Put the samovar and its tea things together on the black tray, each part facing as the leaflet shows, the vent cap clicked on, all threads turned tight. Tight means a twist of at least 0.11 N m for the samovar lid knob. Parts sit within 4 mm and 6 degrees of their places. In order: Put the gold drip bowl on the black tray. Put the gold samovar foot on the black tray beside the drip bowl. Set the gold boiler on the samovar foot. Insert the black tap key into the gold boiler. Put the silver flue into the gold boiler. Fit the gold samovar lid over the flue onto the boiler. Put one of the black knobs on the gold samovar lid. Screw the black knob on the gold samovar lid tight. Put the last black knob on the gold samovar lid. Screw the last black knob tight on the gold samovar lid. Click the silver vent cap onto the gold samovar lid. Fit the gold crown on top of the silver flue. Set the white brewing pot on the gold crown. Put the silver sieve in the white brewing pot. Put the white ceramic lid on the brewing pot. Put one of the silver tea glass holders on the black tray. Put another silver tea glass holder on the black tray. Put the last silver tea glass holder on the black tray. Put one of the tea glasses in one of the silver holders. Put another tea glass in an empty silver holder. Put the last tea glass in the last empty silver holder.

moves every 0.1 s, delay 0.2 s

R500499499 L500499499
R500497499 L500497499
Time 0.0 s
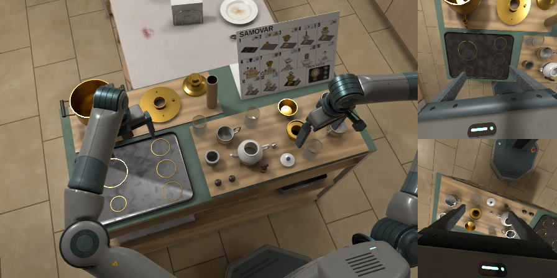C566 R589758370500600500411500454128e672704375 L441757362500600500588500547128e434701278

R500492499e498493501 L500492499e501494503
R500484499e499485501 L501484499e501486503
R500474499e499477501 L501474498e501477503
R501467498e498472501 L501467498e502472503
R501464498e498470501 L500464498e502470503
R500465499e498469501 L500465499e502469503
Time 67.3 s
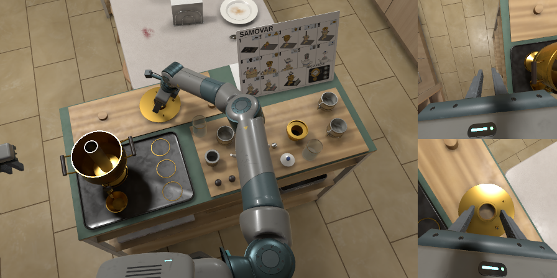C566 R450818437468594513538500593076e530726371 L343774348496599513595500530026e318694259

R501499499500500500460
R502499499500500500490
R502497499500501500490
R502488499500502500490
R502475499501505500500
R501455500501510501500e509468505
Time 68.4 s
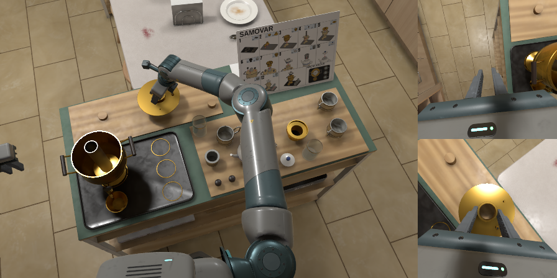C566 R450799437471594519554500584057e535708373 L343774348496599513595500530026e318694259

R489433476500525500500
R485438470499525500500
R481443463500525500500
R477449457500524500500
R474455451500524500500
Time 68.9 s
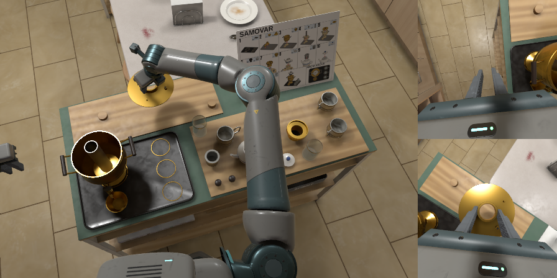C566 R446775430478594527577499564057e534691372 L343774348496599513595500530026e318694259

R472460447500524500500e465460486
R470466444500523500500e461463484
R469470441500522500500e457466482
R468474440500522500500e454471480
R467476439500522501500e452474478
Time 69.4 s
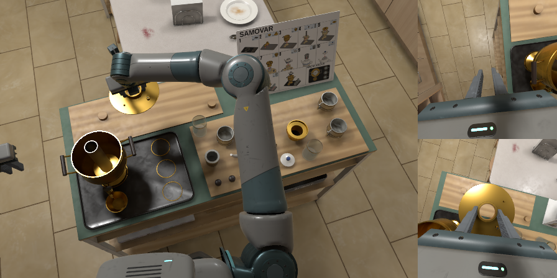C566 R434756409489594533595499532057e520670365 L343774348496599513595500530026e318693259

R467477438500522501500
R467478438500522500500
R467480438500523500500
R468484438500523500500
R470491441500524500500
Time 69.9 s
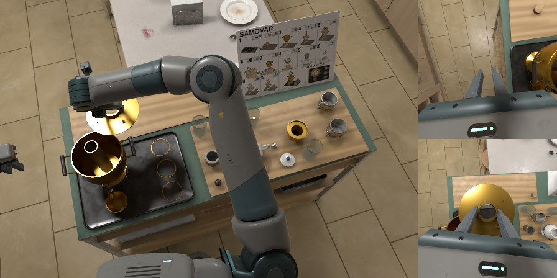C566 R421747385500594535600500502057e501659355 L343774348496599513595500530026e318694259

R473499446500523500500
R480509460500520500500
R488516474500516500500
R496514487500510500500
R500508494500505501500
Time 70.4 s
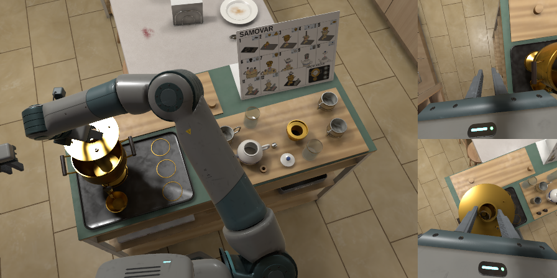C566 R409746364511594533596499470057e483658345 L343774348496599513595500530026e319694259

hold
hold
hold
R501498499
R501501499
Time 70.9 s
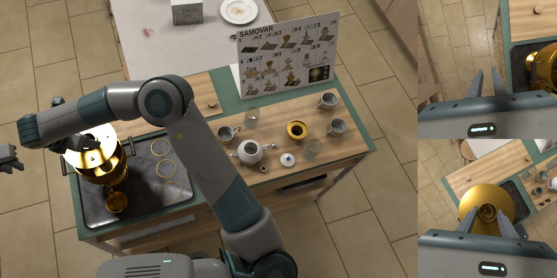C566 R408750362512594532593500464057e481659344 L343774348496599513595500530026e319694259

R500505497500501500500
R500509497
R500511496
R500510497
hold
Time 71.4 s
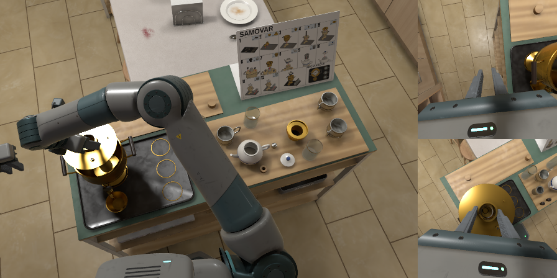C566 R408752361513594532593500464057e480661344 L343774348496599513595500530026e319694259

R501502499
hold
hold
hold
R502507499
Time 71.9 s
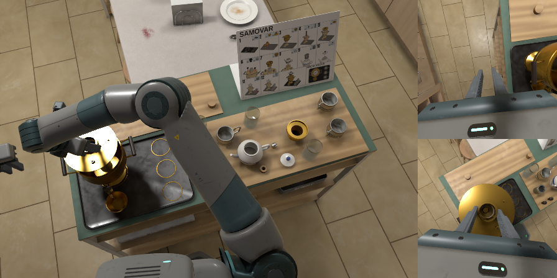C566 R407754361513594532593500463057e479662345 L343774348496599513595500530026e319694259

R502516499
R502526499
R501529500
R501529500
R502526500
R502521499
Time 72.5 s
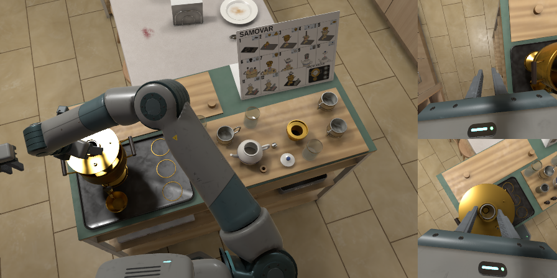C566 R407761361513594532593500463057e478666346 L343774348496599513595500530026e319694259

R502515499
hold
hold
hold
hold
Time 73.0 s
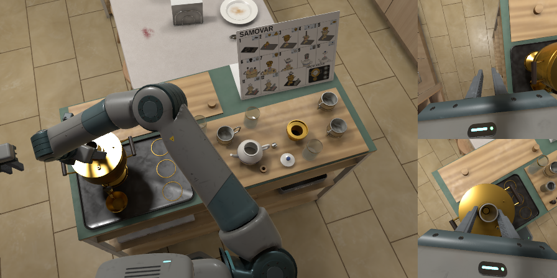C566 R407770362513594532593500463057e476671347 L343774348496599513595500530026e319694259

hold
R502500499500500500513
hold
hold
hold
R501494499 L502494499501501500500
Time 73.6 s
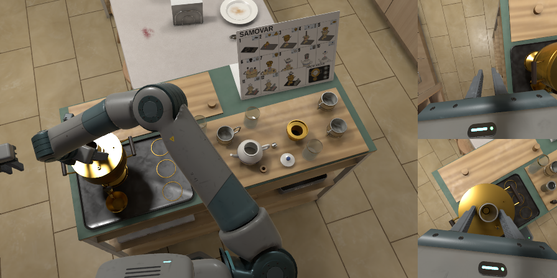C566 R408771361513594532593500463070e476671347 L343774348496599513595500530026e319694259

R501484499 L502487500504504501500
R501471499e501485494 L506480498508508502500
R502460499 L512474496512512503500
R503453499500499500500 L521475491515515503500
R504451499499496500500 L528478488517516503500
R513458498498491500500 L535485485517517502500
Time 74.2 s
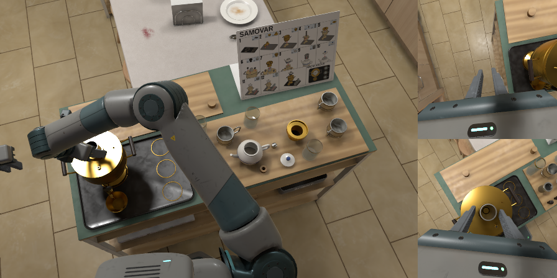C566 R407762362513594532593500463070e478664345 L345768347495598522598500521026e317693252

R527472496496485501500 L540490482517517501500
R544489495495481501500 L545495481517517500500
R556503494494478501500 L548497482518517499500
R562514492494478501473 L550499486518518498500
R564520491494479501500 L551500490518518497500
